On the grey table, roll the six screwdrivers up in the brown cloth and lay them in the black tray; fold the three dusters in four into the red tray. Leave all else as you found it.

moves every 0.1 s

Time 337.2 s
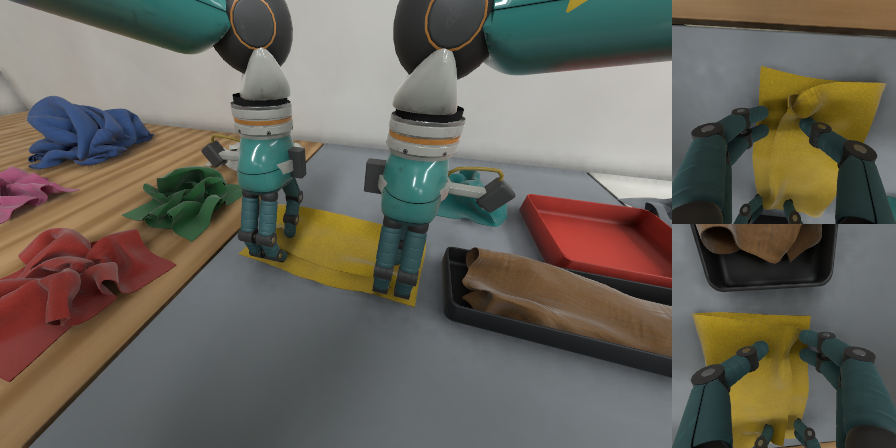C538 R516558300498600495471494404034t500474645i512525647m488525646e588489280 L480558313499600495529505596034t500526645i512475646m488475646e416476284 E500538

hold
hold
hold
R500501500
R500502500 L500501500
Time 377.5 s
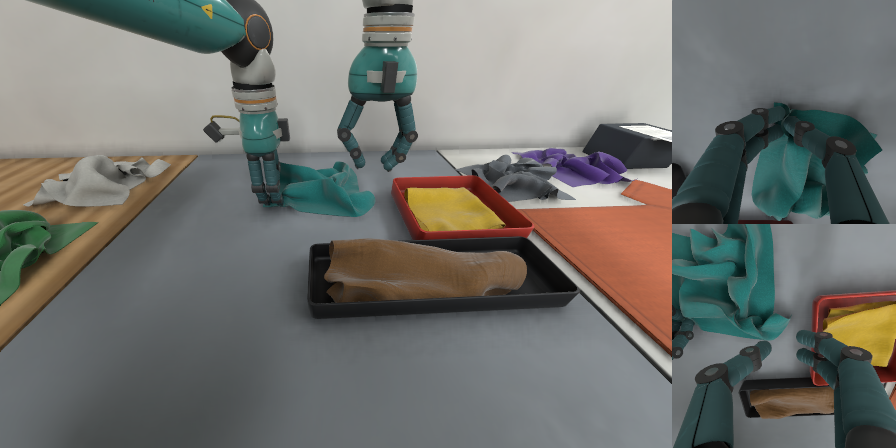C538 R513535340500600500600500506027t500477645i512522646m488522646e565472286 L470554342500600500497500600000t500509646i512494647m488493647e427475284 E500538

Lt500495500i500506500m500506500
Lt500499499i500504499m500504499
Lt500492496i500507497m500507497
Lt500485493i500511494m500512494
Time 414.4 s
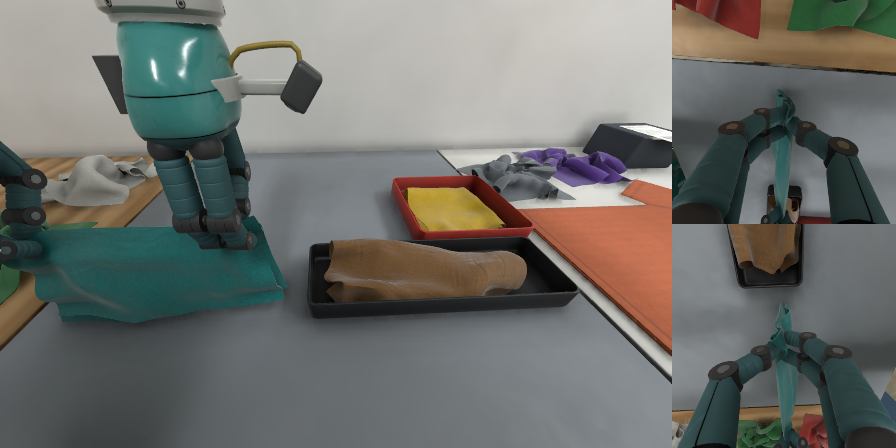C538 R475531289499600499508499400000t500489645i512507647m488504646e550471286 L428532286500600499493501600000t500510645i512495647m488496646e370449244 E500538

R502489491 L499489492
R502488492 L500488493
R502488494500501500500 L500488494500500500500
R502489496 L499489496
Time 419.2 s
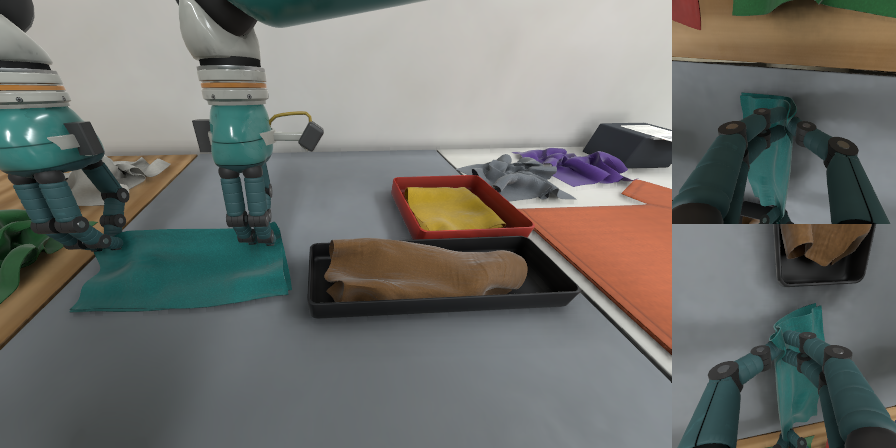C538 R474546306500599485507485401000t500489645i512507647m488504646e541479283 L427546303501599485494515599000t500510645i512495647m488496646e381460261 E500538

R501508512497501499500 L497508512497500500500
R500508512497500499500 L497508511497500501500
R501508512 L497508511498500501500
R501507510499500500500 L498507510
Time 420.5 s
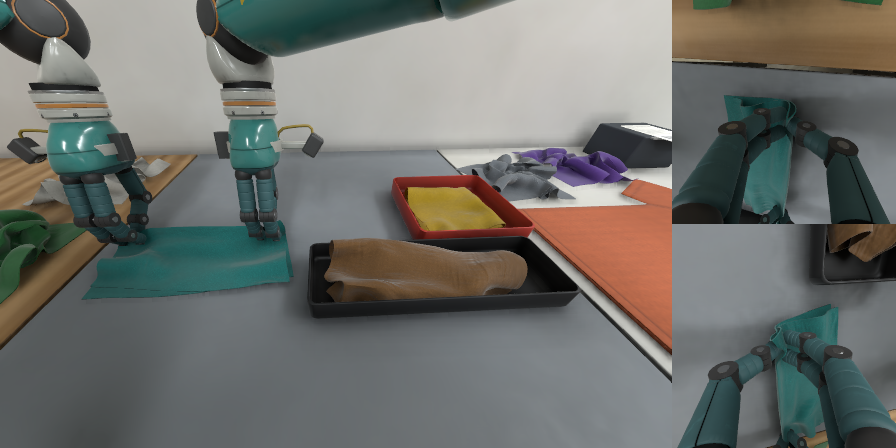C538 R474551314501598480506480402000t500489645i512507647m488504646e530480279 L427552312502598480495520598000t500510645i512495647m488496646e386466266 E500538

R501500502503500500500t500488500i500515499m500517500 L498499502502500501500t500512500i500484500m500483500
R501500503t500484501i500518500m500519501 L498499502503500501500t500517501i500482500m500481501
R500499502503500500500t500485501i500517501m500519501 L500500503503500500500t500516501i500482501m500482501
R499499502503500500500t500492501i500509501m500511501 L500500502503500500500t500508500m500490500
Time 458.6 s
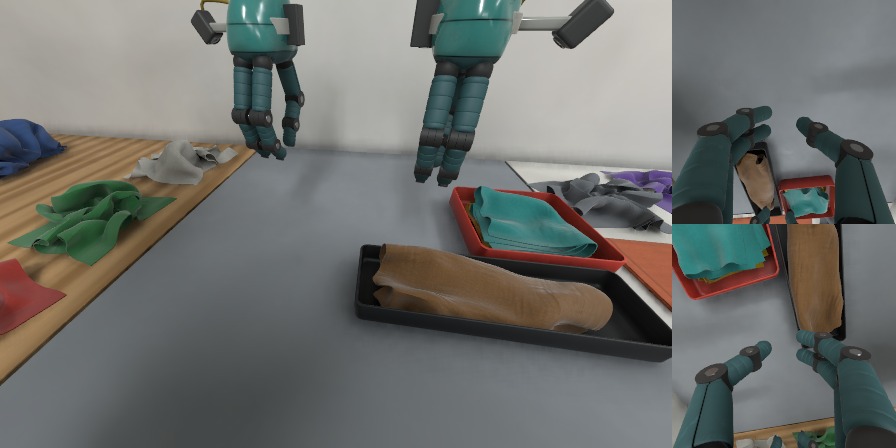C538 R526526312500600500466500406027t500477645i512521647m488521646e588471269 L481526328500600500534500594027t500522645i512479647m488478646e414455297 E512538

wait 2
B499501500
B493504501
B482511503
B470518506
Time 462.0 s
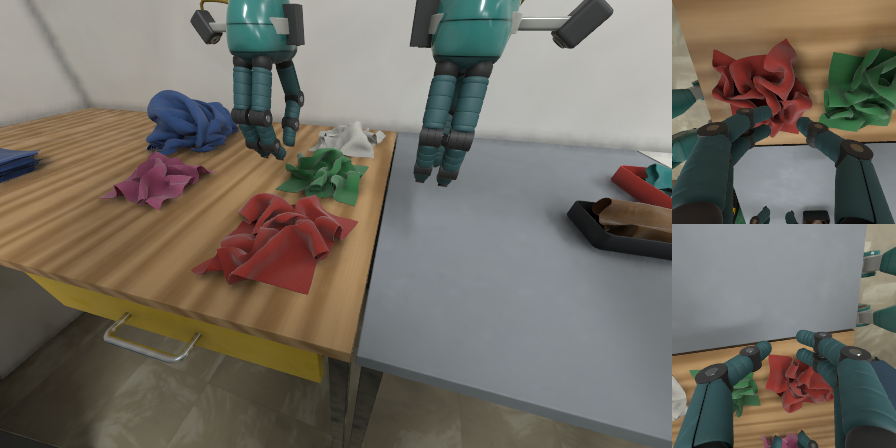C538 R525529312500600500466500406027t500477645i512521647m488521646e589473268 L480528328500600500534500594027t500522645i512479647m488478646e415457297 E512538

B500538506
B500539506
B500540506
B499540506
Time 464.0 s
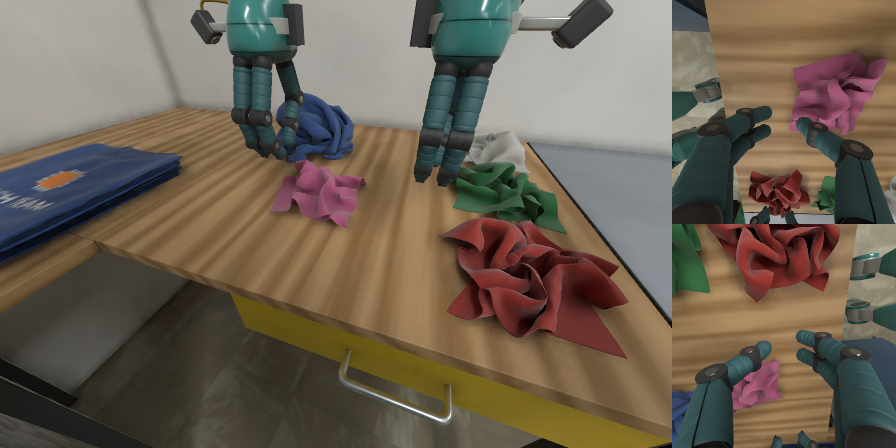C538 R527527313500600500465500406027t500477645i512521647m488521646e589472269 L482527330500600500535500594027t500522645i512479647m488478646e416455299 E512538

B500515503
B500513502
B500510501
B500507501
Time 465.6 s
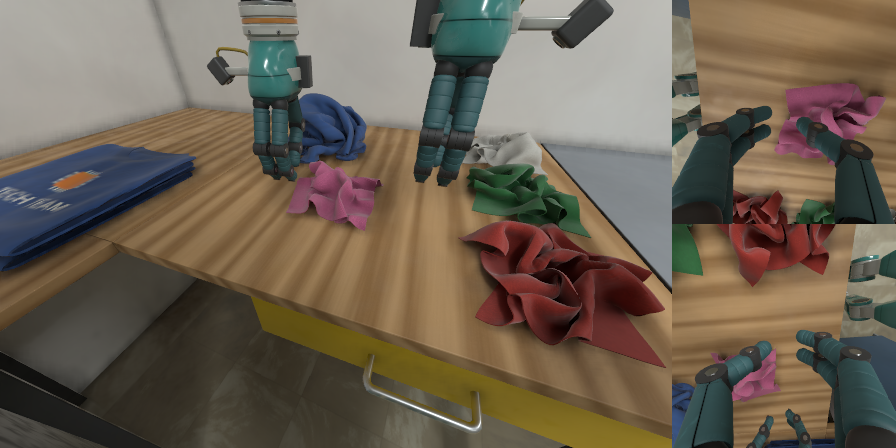C538 R529529310500600500466500406027t500477645i512521647m488521646e590473267 L485540332500600502520498598027t500522645i512479647m488478646e420463297 E512538

L501517507501494500500
L502517507502494500500
L502517506502494500500
L501517505501495500500
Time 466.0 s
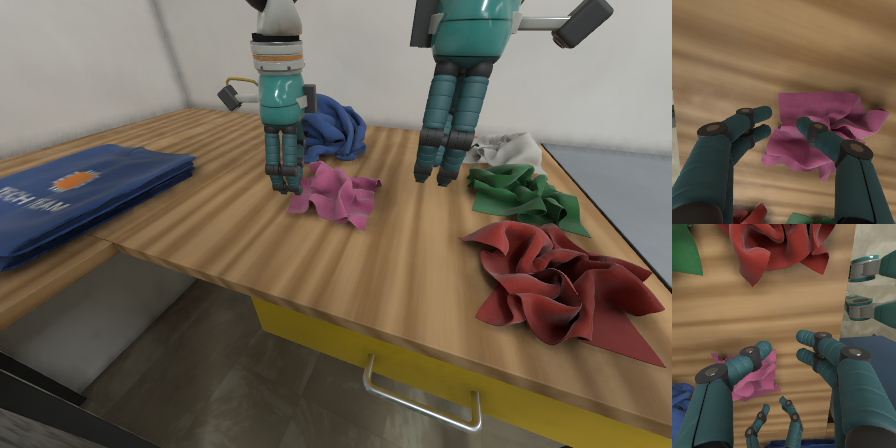C538 R529529310500600500466500406027t500477645i512521647m488521646e590473267 L486547335500600504511496599027t500522645i512479647m488478646e422467298 E512538

L501517504501495500500
L500518503501496500500
L500515502501498499500
L500512501
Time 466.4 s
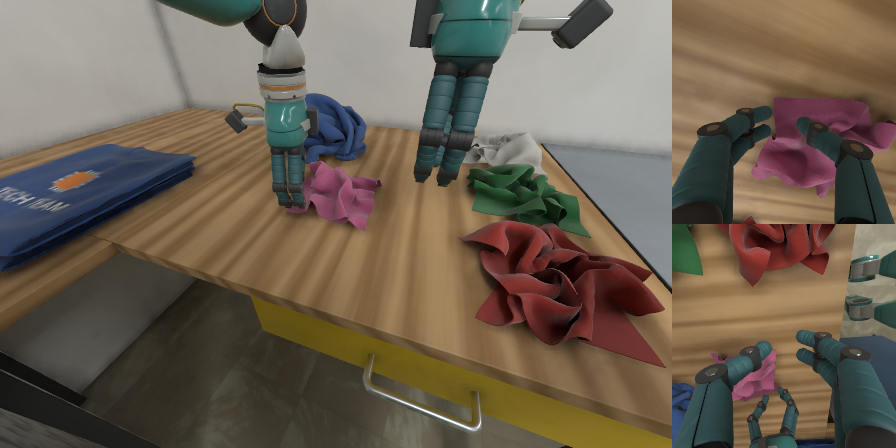C538 R529529310500600500466500406027t500477645i512521647m488521646e590473267 L486554336501600505506495600027t500522645i512479647m488478646e424472298 E512538

L500508501
L500506500
L500503500
hold
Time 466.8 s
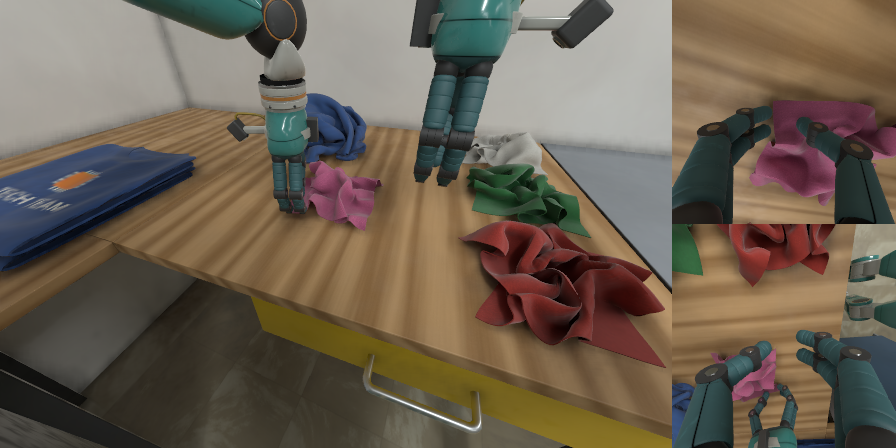C538 R529529310500600500466500406027t500477645i512521647m488521646e590473267 L486557336501600505506495600027t500522645i512479647m488478646e424473298 E512538

hold
L500502500
L500504500
L500506501
L500505501
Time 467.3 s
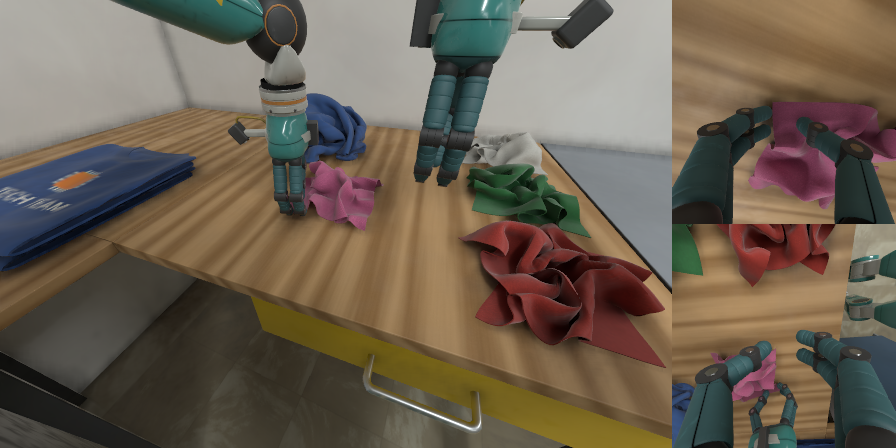C538 R529529310500600500466500406027t500477645i512521647m488521646e590473267 L486558336501600505506495600027t500522645i512479647m488478646e424474298 E512538

L500505500
L500505500
hold
Li500499500
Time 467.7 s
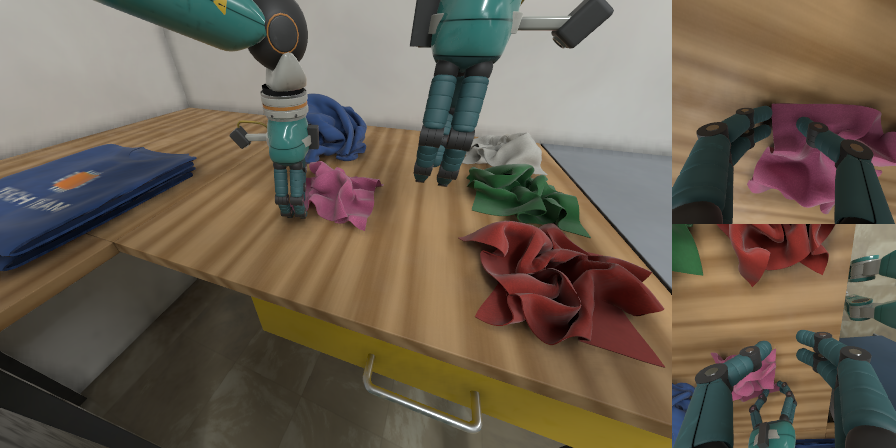C538 R529529310500600500466500406027t500477645i512521647m488521646e590473267 L486559336501600505507495600027t500522645i512479646m488478646e425475298 E512538

L500503501
hold
Lt500496501i500503501m500503501
L500503501t500496500
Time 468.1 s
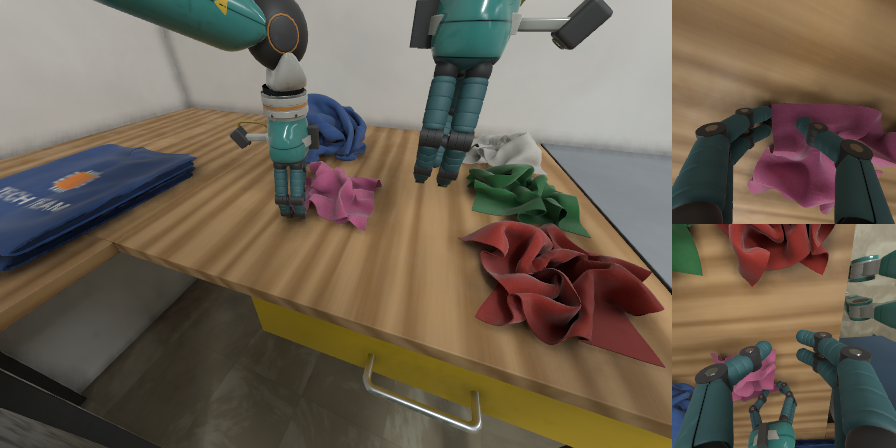C538 R529529310500600500466500406027t500477645i512521647m488521646e590473267 L486559337501600505507495600026t500522645i512479646m488478646e425475298 E512538

L500503503t500495500i500504500m500504500
L500503504t500494500i500505500m500505500
L499503504i500505500m500505500
L499503505t500495500i500505500m500505500
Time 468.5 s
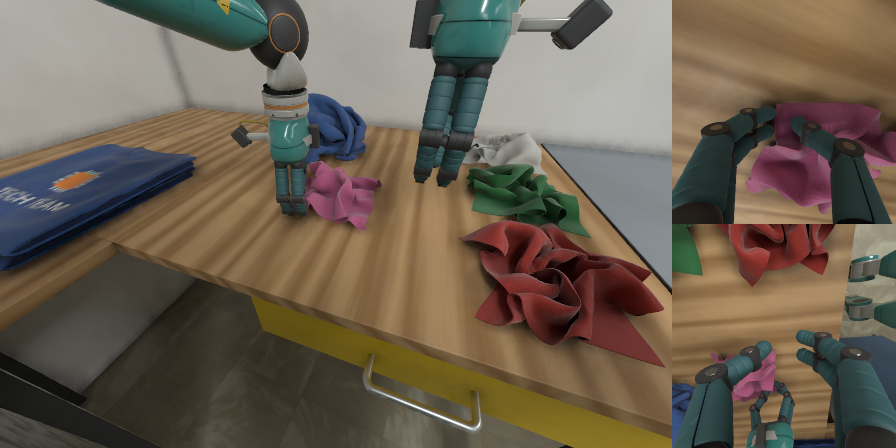C538 R529529310500600500466500406027t500477645i512521647m488521646e590473267 L486559337501600505507495600015t500515646i512483646m488482646e425475298 E512538

L499503505t500495500i500505500m500505500
L499502504t500495500i500504500m500505500
L500502504t500495500i500504500m500504500
L500502504t500495500i500504500m500504500
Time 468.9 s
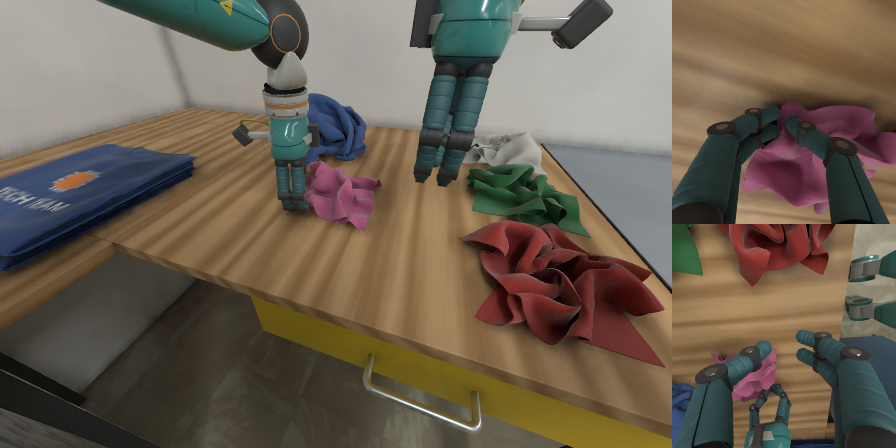C538 R529529310500600500466500406027t500477645i512521647m488521646e590473267 L486559339501600505506495600005t500509646i512488646m488487646e426475298 E512538

L500502503t500495500i500504500m500504500
Lt500495500i500504501m500504501
Lt500494499i500504500m500505500
Lt500495499i500505500m500506500
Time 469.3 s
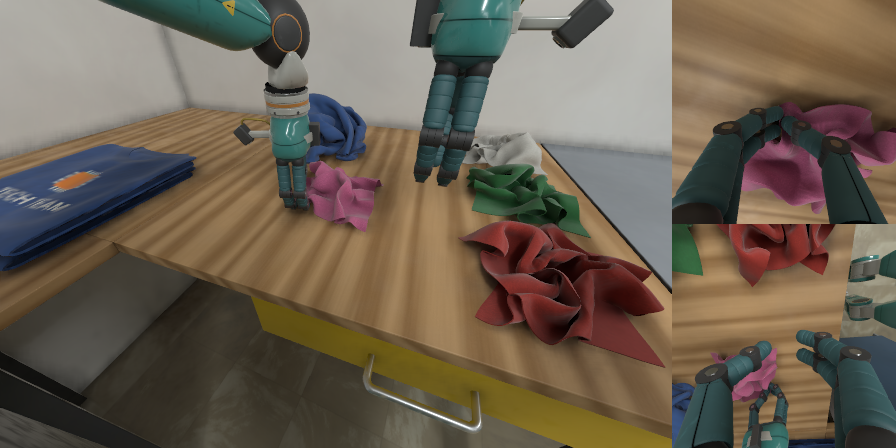C538 R529529310500600500466500406027t500477645i512521647m488521646e590473267 L486559340501600505506495600000t500506646i512491647m488489647e426476298 E512538

Lt500498499i500506499m500507499
Li500507499m500507499
Li500507499m500508499
L499503501i500507499
Lm500508499
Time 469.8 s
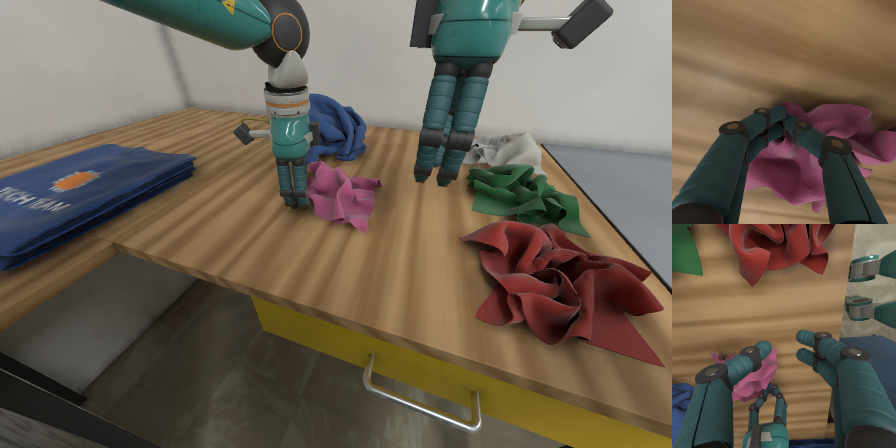C538 R529529310500600500466500406027t500477645i512521647m488521646e590473267 L487559340501600505507495600000t500508647i512495648m488493648e426476299 E512538

Lt500490496i500507497m500507497
Lt500484492i500511494m500511494
Lt500479490i500514493m500514493
Lt500480490m500514493
hold
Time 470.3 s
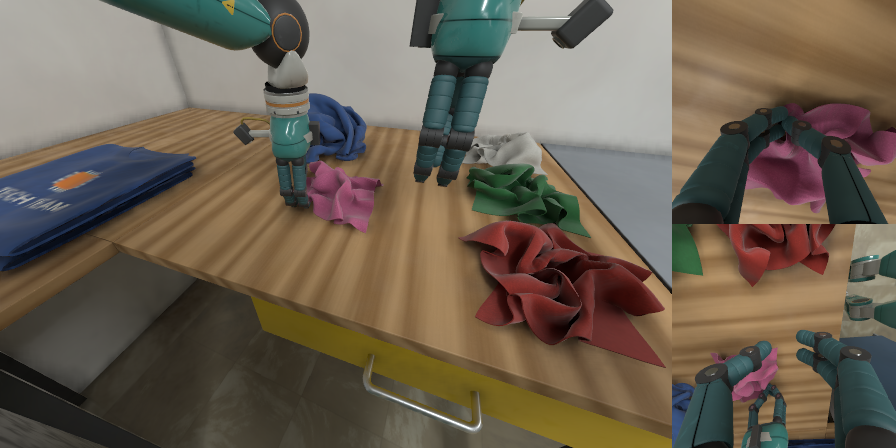C538 R529529310500600500466500406027t500477645i512521647m488521646e590473267 L486559340501600505506495600000t500506647i512496647m488494647e426475298 E512538

L499502499t500484491i500511494m500511494
L499500498499500501500t500498496i500499497m500500497
L499498498t500513499i500486499m500488499
L500496499499500500500t500519501i500482501m500484500
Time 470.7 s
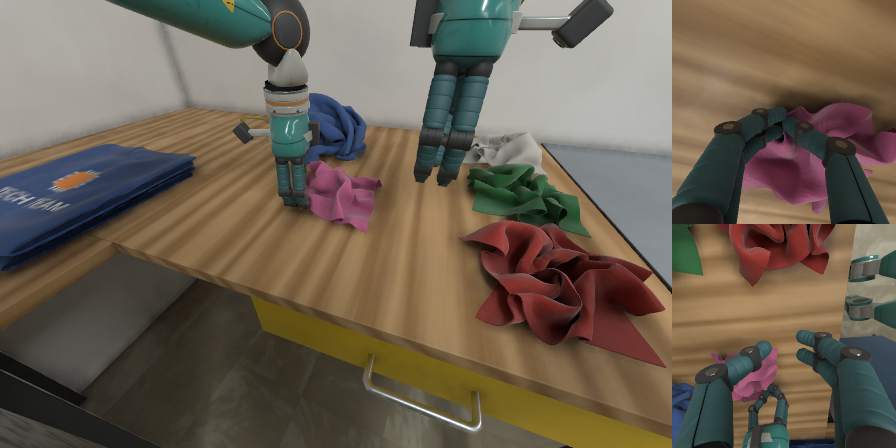C538 R529529310500600500466500406027t500477645i512521647m488521646e590473267 L486558339500600504506496600004t500511645i512491646m488489646e426475298 E512538

L500494499499500500500t500518502i500483502m500484501
L500494499498500500500m500491500
L500495499i500495500m500497500
L500496499499500500500t500501500
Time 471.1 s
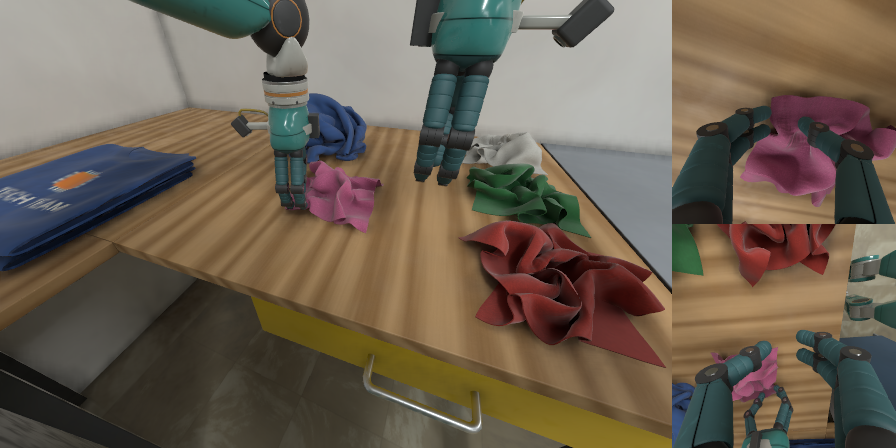C538 R529529310500600500466500406027t500477645i512521647m488521646e590473267 L486556339500600503507497600030t500524646i512478647m488477646e426474298 E512538

L499495498
L499495499499500500500
L500495499498500500500
L501495499
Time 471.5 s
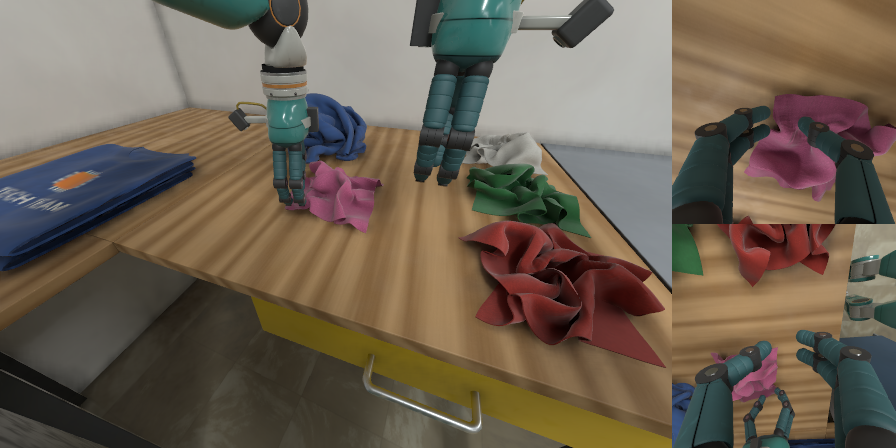C538 R529529310500600500466500406027t500477645i512521647m488521646e590473267 L486554338500600500507500600031t500524646i512477647m488477647e426473299 E512538

L500496499
hold
hold
L500501500
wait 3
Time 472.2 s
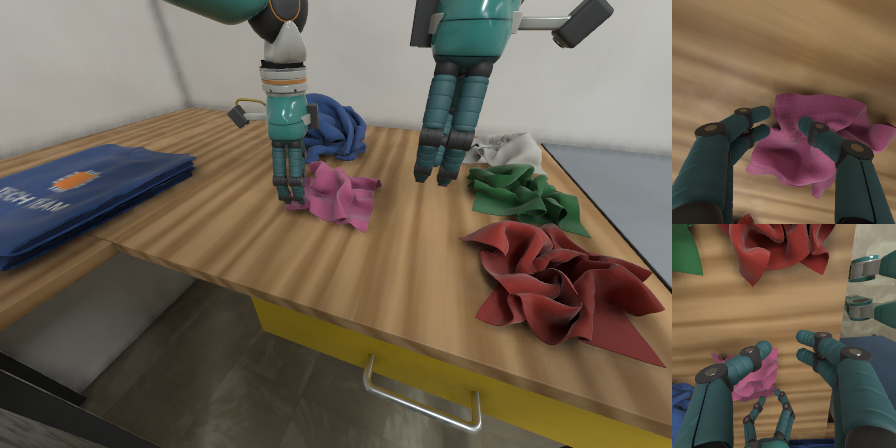C538 R529529310500600500466500406027t500477645i512521647m488521646e590473267 L486553338500600500507500600031t500524646i512477647m488477647e426472298 E512538

L499503502499500501500
L499505504498501501500
L499506505498502500500
L499505505
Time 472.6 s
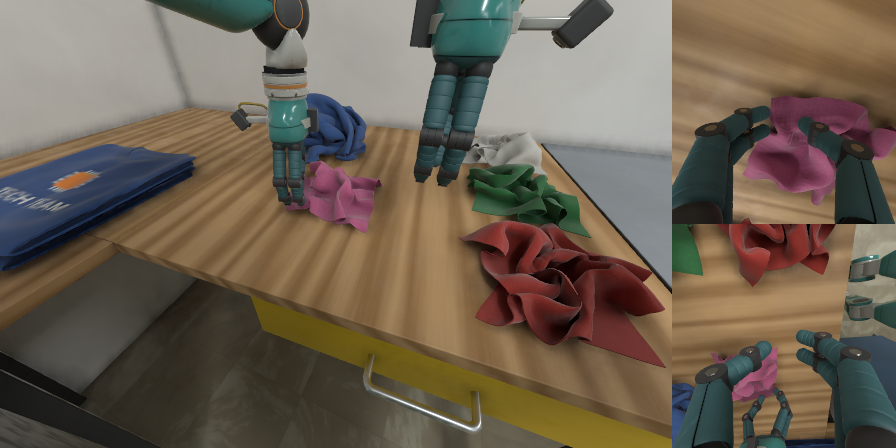C538 R529529310500600500466500406027t500477645i512521647m488521646e590473267 L485555340500600498508502600031t500524646i512477647m488477647e427474299 E512538

L499505505499501500500
L499505505498502500500
L499507504499501500500
L500508502
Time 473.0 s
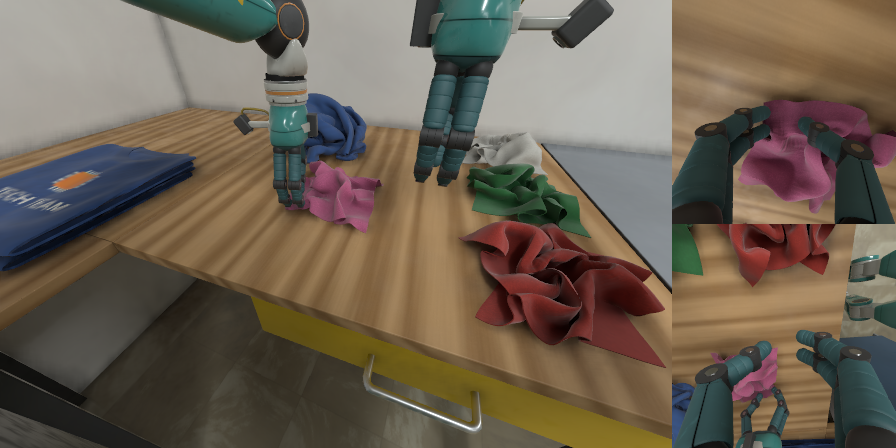C538 R529529310500600500466500406027t500477645i512521647m488521646e590473267 L485558341500600496510504599031t500524646i512477647m488477647e429476299 E512538

L500508501
L499506501
L499504500
hold
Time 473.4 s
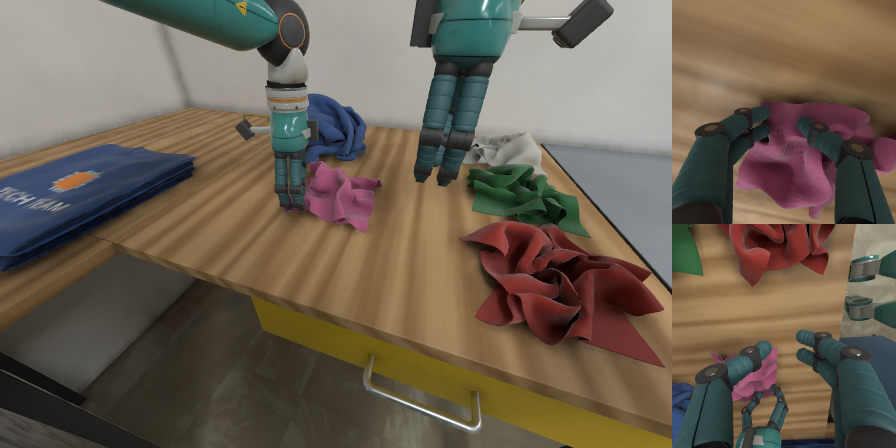C538 R529529310500600500466500406027t500477645i512521647m488521646e590473267 L485559342500600497510503599030t500524646i512477647m488477647e430477299 E512538

Lt500501500
hold
L499503500t500496500i500505500m500504500
L499503501m500505500
L499503502t500496500i500505500m500505500
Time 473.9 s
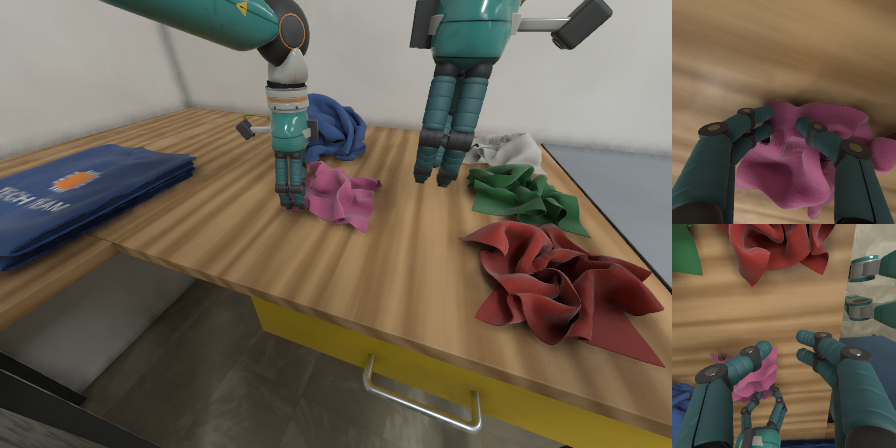C538 R529529310500600500466500406027t500477645i512521647m488521646e590473267 L485559342500600497510503599024t500521645i512481647m488480647e430477299 E512538

L499503502t500495500i500505500m500505500
L499502502i500505500m500505500
L499502502t500496500i500505500m500505500
L500502503t500496500i500505500m500505500
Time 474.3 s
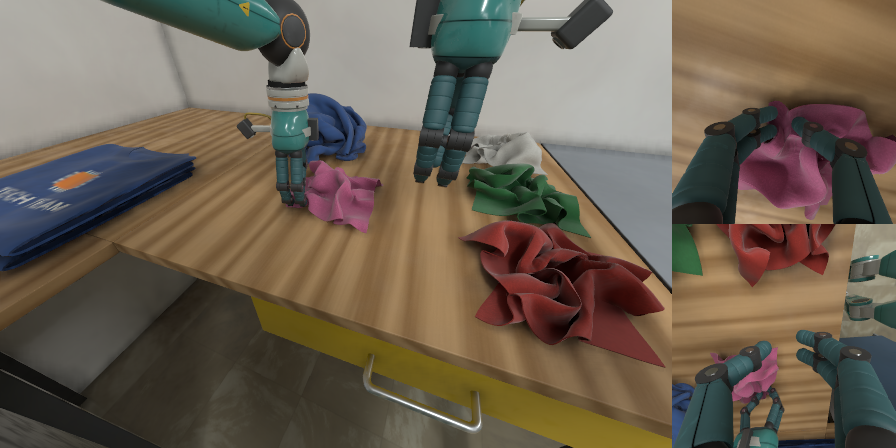C538 R529529310500600500466500406027t500477645i512521647m488521646e590473267 L485559343500600497510503599014t500517645i512486647m488485647e431478299 E512538

L500502503t500496500i500505500m500505500
L500502503t500496500i500505500m500505500
L500502503t500496500i500505500m500505500
L500502503t500496500i500505500m500505500
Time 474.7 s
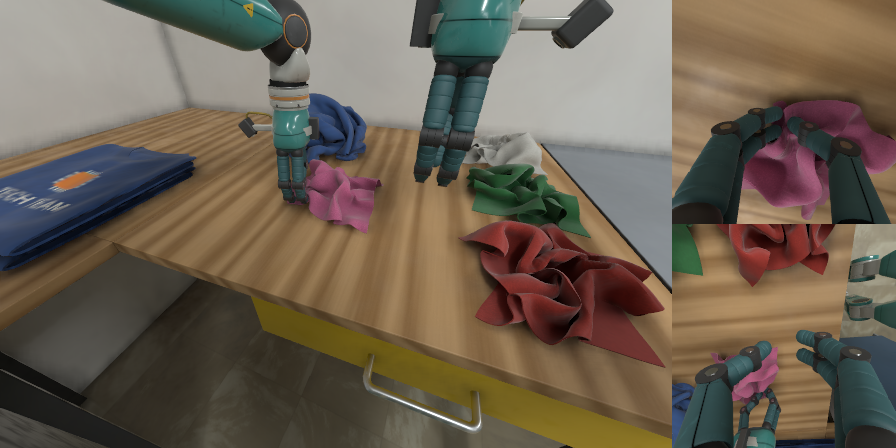C538 R529529310500600500466500406027t500477645i512521647m488521646e590473267 L485559345500600496510504599005t500512645i512490647m488490647e432478299 E512538

Lt500496500i500505500m500505500
Lt500496500i500505500m500505500
Lt500496500i500505500m500505500
Lt500495500i500506500m500506500
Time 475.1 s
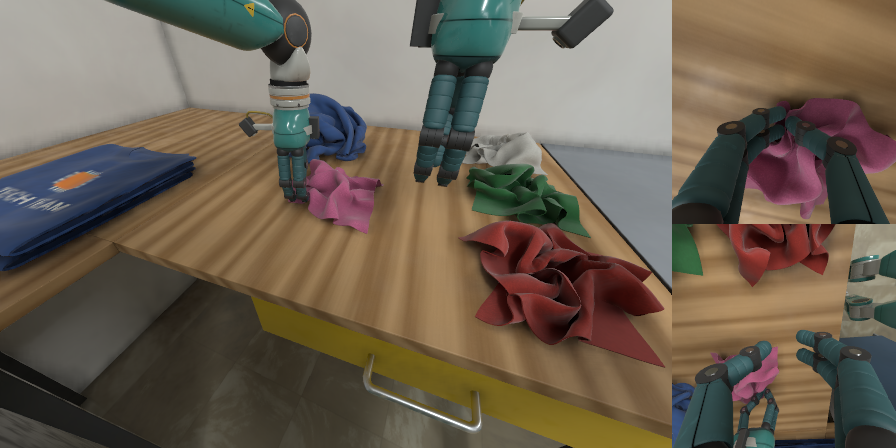C538 R529529310500600500466500406027t500477645i512521647m488521646e590473267 L485559345500600496510504599000t500510646i512494647m488494648e433478299 E512538

Lt500496499i500503499m500503499
Lt500489495i500509496m500509496
Lt500483492i500514494m500513494
Lt500482491i500515493m500514493
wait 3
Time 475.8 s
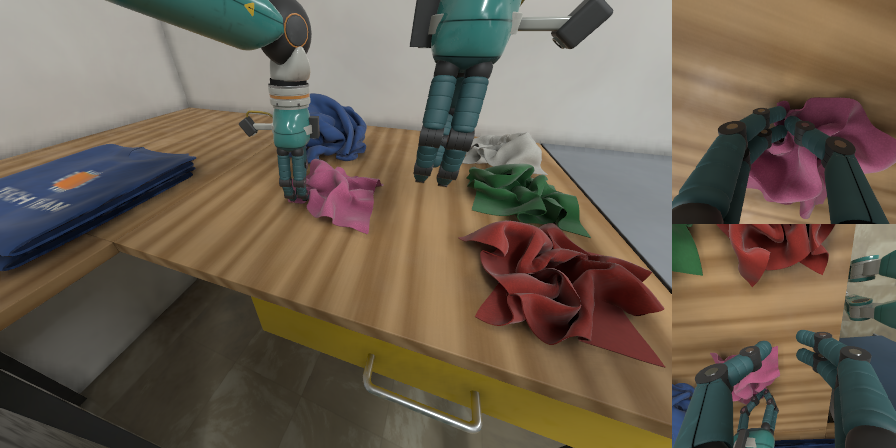C538 R529529310500600500466500406027t500477645i512521647m488521646e590473267 L485559345500600496510504599000t500509646i512494648m488497647e433478299 E512538

R499502502 L499501499
R498504504 L497498499501501500500
R496506505500499500500 L495496499
R494507506 L494494499501502500500
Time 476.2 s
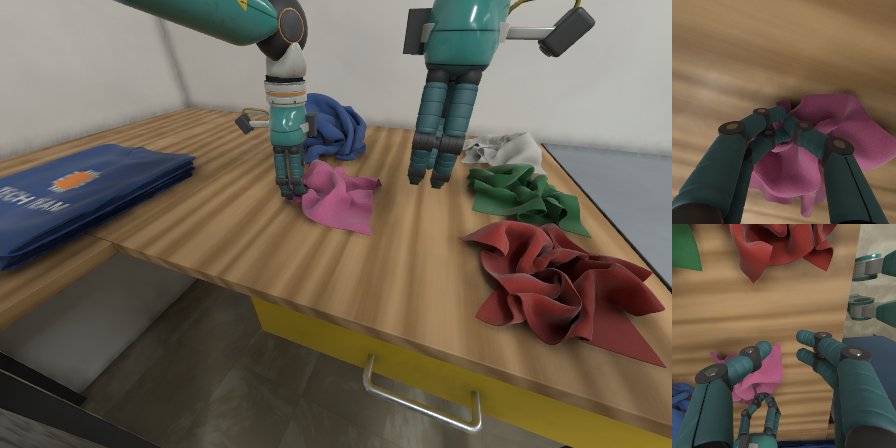C538 R528530311500600500466500406027t500477645i512521647m488521646e589474268 L484558345500600497511503599000t500507646i512494648m488502644e431477299 E512538

R494509507 L494495498501502500500m500506497
R494509507 L493496499501502500500
R494509507500499500500 L493498499500502500500
R493508507 L492499499500502500500
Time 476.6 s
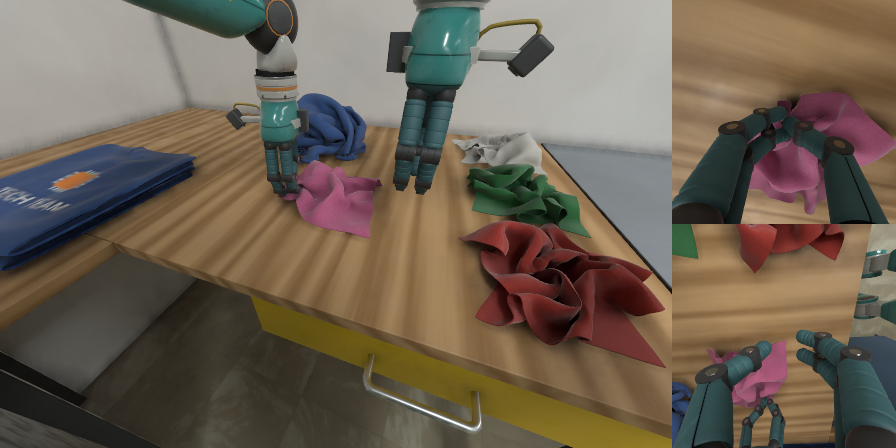C538 R525534315500600500467500406027t500477645i512521647m488521646e585476269 L481556344500600499514501599000t500507646i512494648m488503644e427475299 E512538

R493508507 L492500499500502500500
R493508507 L492501499500502500500
R493508507 L492501499500502500500
R493508507 L492500499500502500500
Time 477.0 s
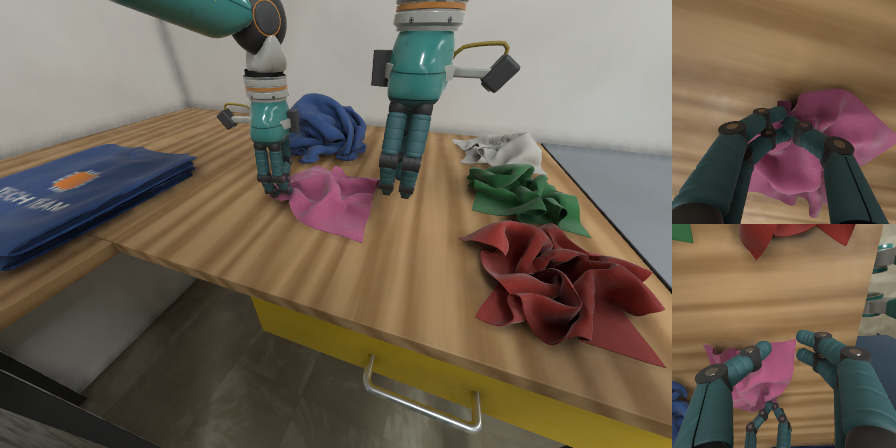C538 R522537318500600500467500406027t500477645i512521647m488521646e580477270 L478556344500600499517501599000t500507646i512494648m488503644e424475298 E512538

R493508507 L493500499500502500500
R493509507500499500500 L492500500501502500500
R493509507 L491500500501502500500
R493509506 L492500499500502500500
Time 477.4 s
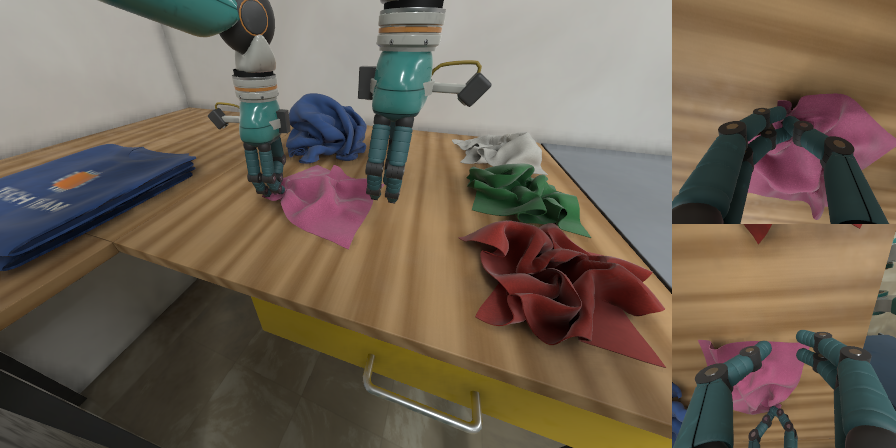C538 R519541321500600500468500405027t500477645i512521647m488521646e575479272 L474556344500600500520500598000t500507646i512494648m488503644e420474297 E512538

R493509506 L491500499500502500500
R493509505500499500500 L491500500500503500500
R494509505 L491501500500503500500
R494510505 L491501499500503500500
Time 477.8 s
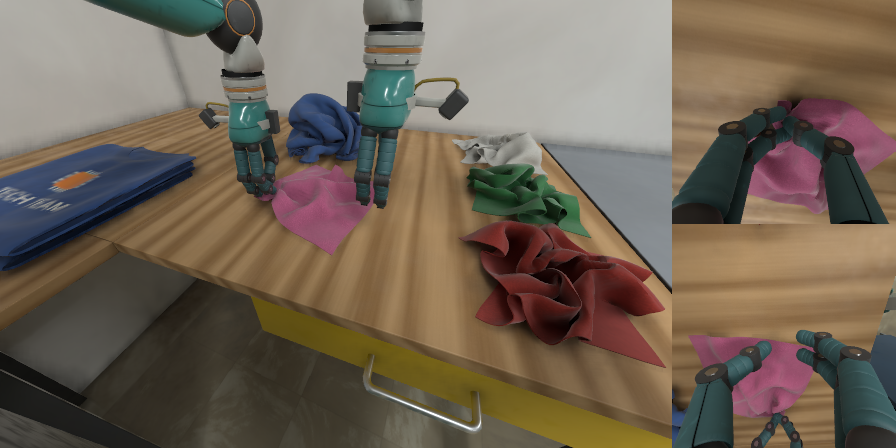C538 R516545323500600499469500405027t500477645i512521647m488521646e571481272 L470556344500600500524500597000t500507646i512494648m488503644e417474296 E512538

R495509504 L492500499
R496507503501499500500 L494500500499502500500
R497505503 L495501500
R498503502 L496501500500501500500
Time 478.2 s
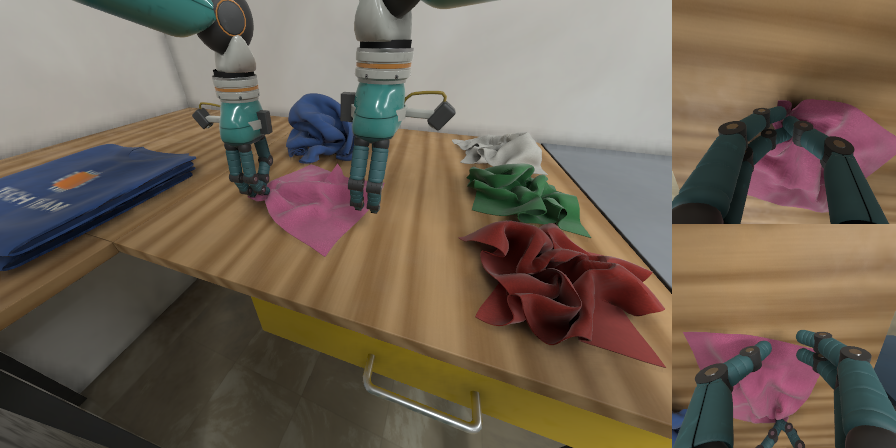C538 R514548325500600500470500405027t500477645i512521647m488521646e568482273 L468556344500600500526501596000t500507646i512494648m488503644e415474296 E512538

hold
hold
hold
R497501499500502500500
R493502496500503500500
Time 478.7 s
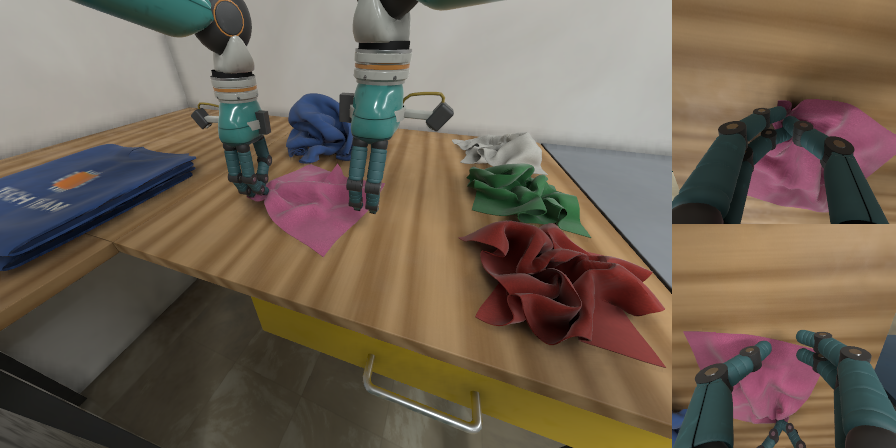C538 R514548325500600500469500405027t500477645i512521647m488521646e567482273 L467556344500600500527500596000t500507646i512494648m488503644e415473296 E512538

R490503494500505500500
R488503492500507500500
R487503492499508500500
R486503492499508500500
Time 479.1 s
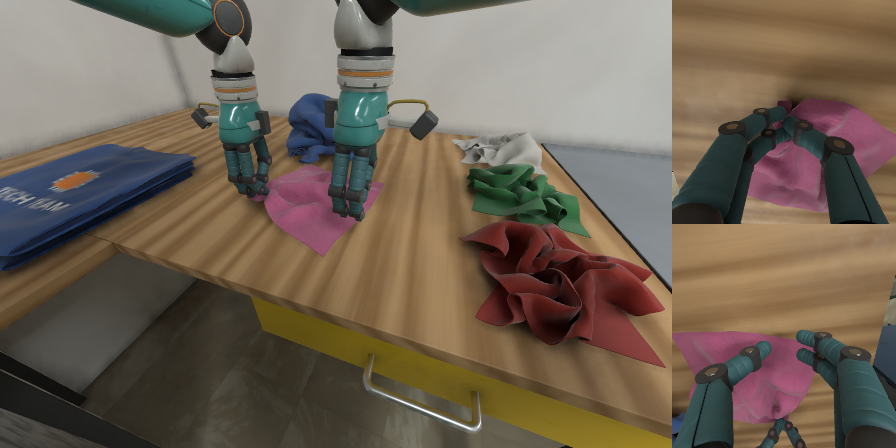C538 R509549322500600500461500408027t500477645i512521647m488521646e565483273 L467556344500600500527500596000t500507646i512494648m488503644e415473296 E512538

R486503491500507500500
R487504491500507500500
R488505492500508501500
R488506492499508501500
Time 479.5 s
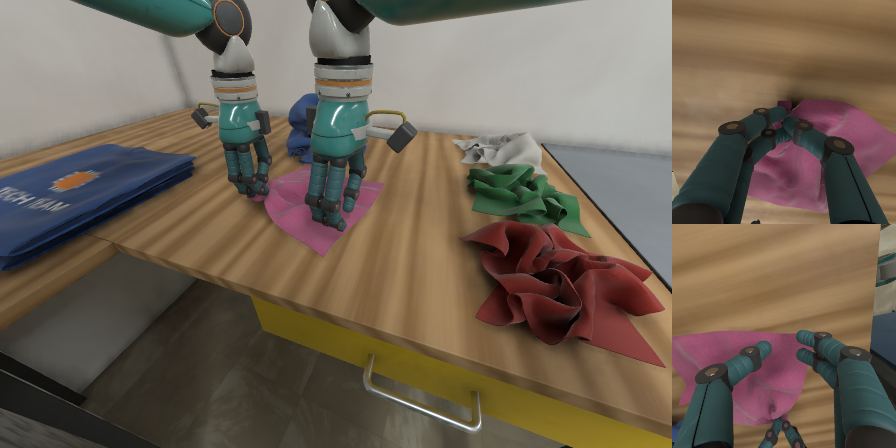C538 R503551318500600500451500413027t500477645i512521647m488521646e562485273 L467556344500600500527500596000t500507646i512494648m488503644e415473296 E512538

R488508493499508500500
R490508494499507500500
R492508495499505500500
R495507497
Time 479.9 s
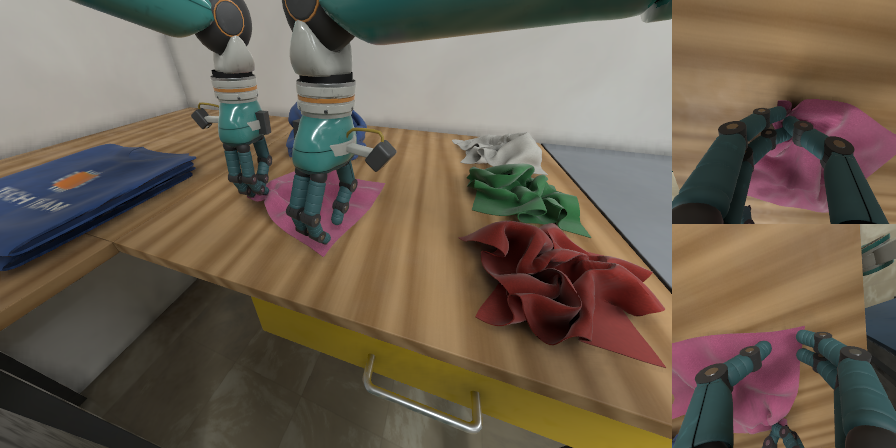C538 R498554315499600498441498419027t500477645i512521647m488521646e559487272 L467556344500600500527500596000t500507646i512494648m488503644e415473296 E512538

R497506499500501500500
R499505500
hold
R500501499
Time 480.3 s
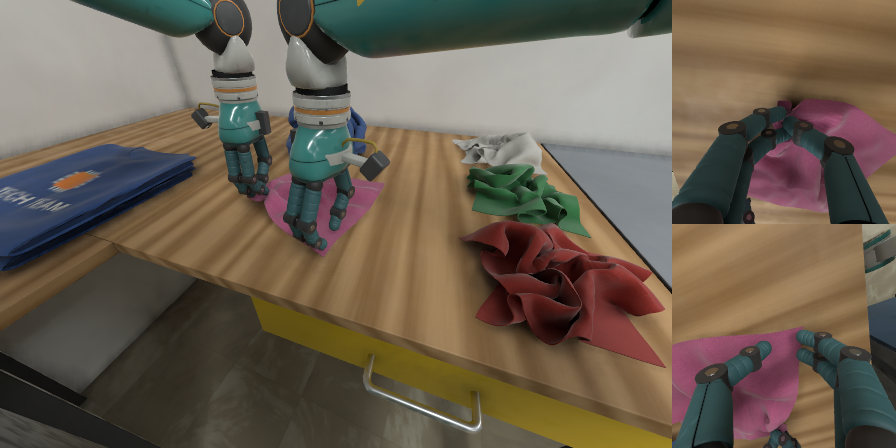C538 R498556315499600498440498420027t500477645i512521647m488521646e558488272 L467556344500600500527500596000t500507646i512494648m488503644e415473296 E512538

hold
hold
R500502501
R499504502
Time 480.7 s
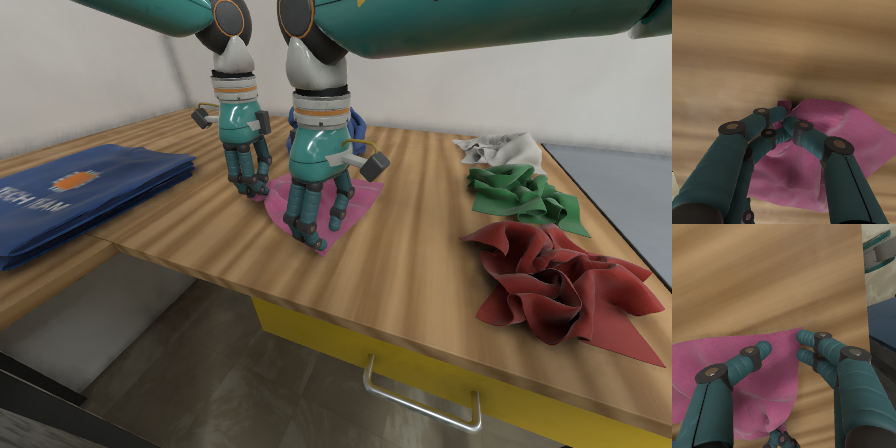C538 R498557315499600498440498420027t500477645i512521647m488521646e558489272 L467556344500600500527500596000t500507646i512494648m488503644e415473296 E512538

R498505502
R498505501500500501500
R499505501
R499505501
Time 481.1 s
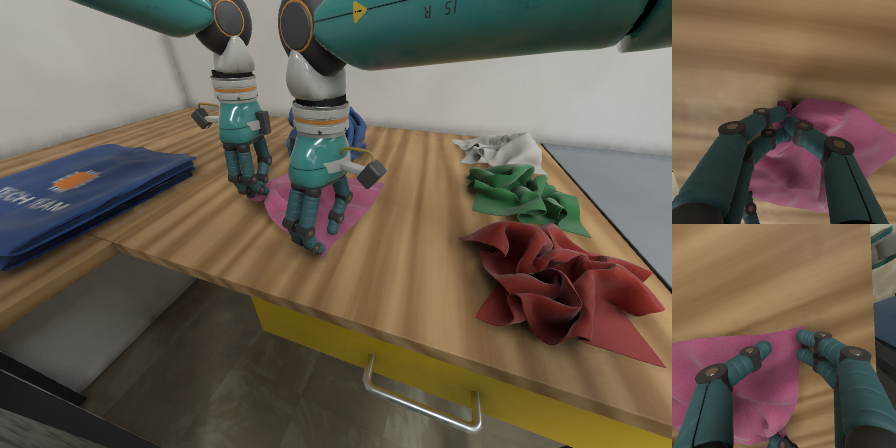C538 R497559316498600498440498420026t500478645i512521647m488521646e557490272 L467556344500600500527500596000t500507646i512494648m488503644e415473296 E512538

R499503501
hold
hold
Rt500498501
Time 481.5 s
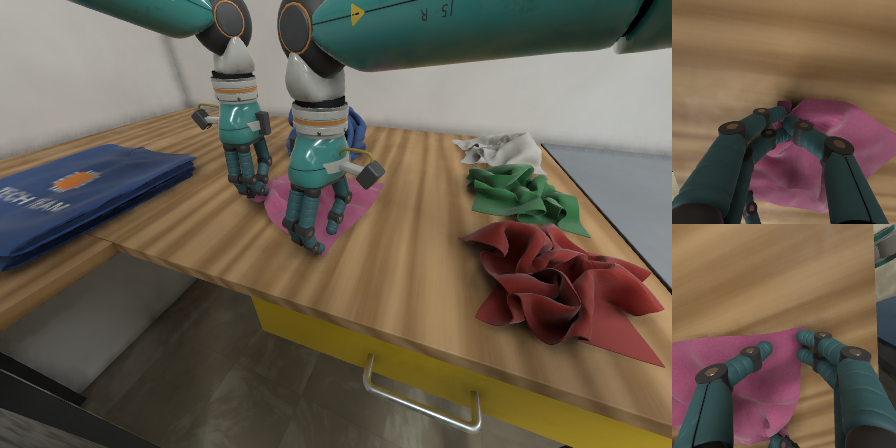C538 R497559316499600499440498420026t500479645i512521647m488521646e556490272 L467556344500600500527500596000t500507646i512494648m488503644e415474296 E512538

Rt500502501i500496500m500496500
R500503501t500503501i500495500
R501503502t500504501i500495500m500496500
R501503502t500504500i500495500m500495500
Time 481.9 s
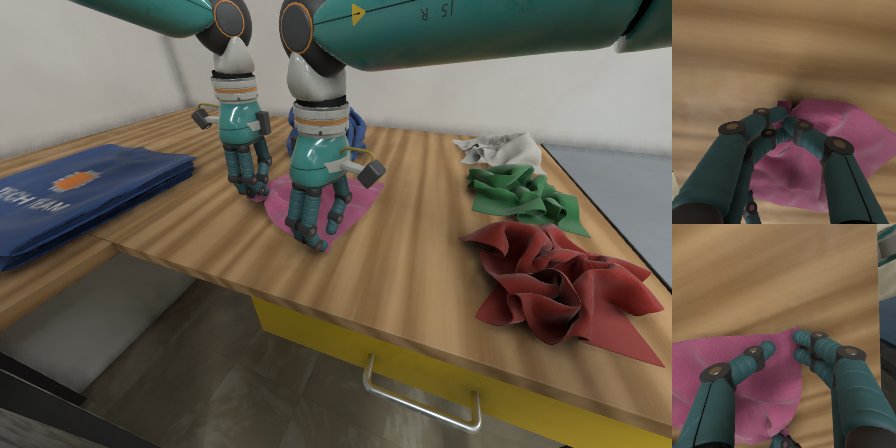C538 R497559317499600499440498420018t500482645i512517647m488518646e556490272 L467556344500600500527500596000t500507646i512494648m488503644e415474296 E512538

R501503502t500504500i500495500
R501503501t500504500i500494499m500495500
R501502502i500494500m500495500
R502502502t500503501i500494500m500495500
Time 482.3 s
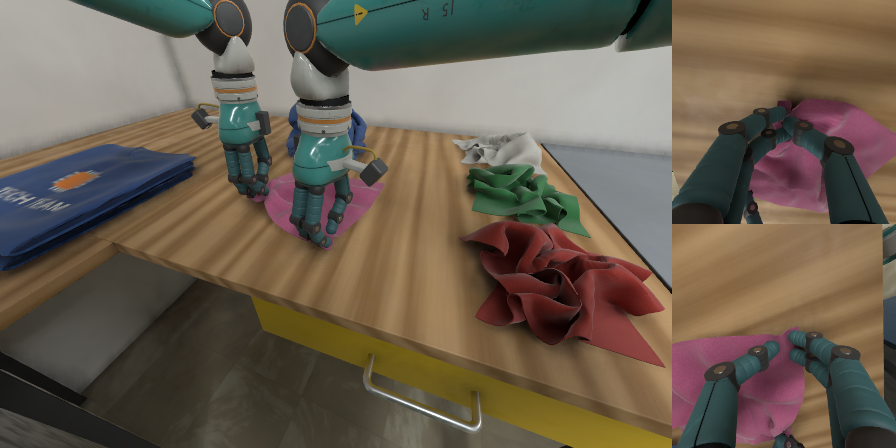C538 R498559318499600499440498420009t500486645i512513647m488513647e556489272 L467556344500600500527500596000t500507646i512494648m488503644e415474296 E512538

R502502502t500503501i500494500m500495500
R502503502t500504500i500493499m500495500
R502503502499500500500t500505500i500493499m500495500
Rt500505500i500498499m500495500
